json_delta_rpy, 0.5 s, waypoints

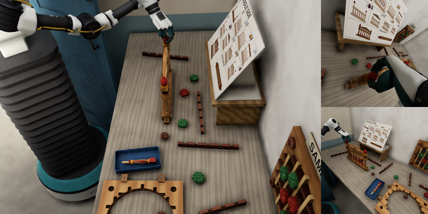R 632 -263 242, -1 0 -100, 21 -98 0, 25, tips 16 26 125, 24 66 125, 6 66 125, -10 43 56, -22 41 51. Base. Camera 42 -1302 1024, 31 61 -73, 86 -51 -6

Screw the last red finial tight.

{"arm": {"position": {"x": -0.1, "y": -1.1, "z": 0.0}, "rotation": {"roll": 0.2, "pitch": -0.5, "yaw": 58.6}, "grip": 0.33, "thumb": {"thumb_x": -1.0, "thumb_y": -3.0, "thumb_z": 0.0}, "index": {"index_x": 0.0, "index_y": 3.0, "index_z": 0.0}, "middle": {"middle_x": 0.0, "middle_y": 4.0, "middle_z": 0.0}, "ring": {"ring_x": 0.1, "ring_y": -2.0, "ring_z": 2.1}, "little": {"little_x": 0.7, "little_y": -0.7, "little_z": 0.5}}, "base": {"forward": 0.0, "left": -0.1, "turn_left": 0.0}}
